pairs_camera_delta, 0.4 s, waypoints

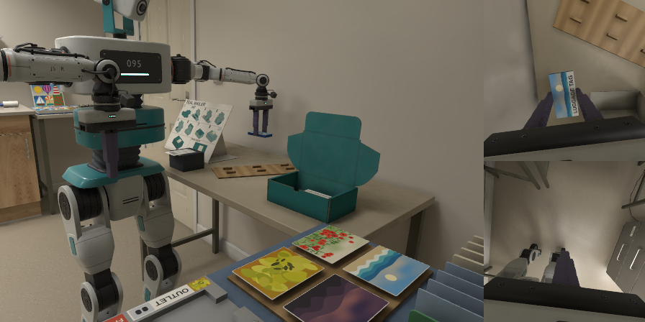R -341 31 874, -3 97 25, -69 17 -71, 0. L 93 -144 1684, -2 97 26, -68 18 -71, 57. Base. Camera 415, 2 -97 -26

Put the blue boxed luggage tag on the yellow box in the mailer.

R: position x=+0 y=+0 z=+0 | L: position x=+0 y=+38 z=-144 rotation rx=-0.4 ry=+1.2 rz=+0.2 grip=-4 | base forward=+0 left=+0 turn_left=+0.0
